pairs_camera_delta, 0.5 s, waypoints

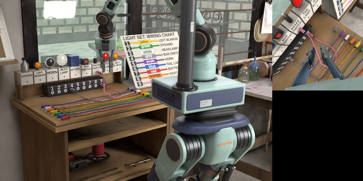R -139 -110 1870, -2 76 64, 100 2 1, 19. Camera 530, 1 -97 -26

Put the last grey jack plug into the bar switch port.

position x=+79 y=+26 z=+58 rotation rx=-0.6 ry=+21.1 rz=+5.4
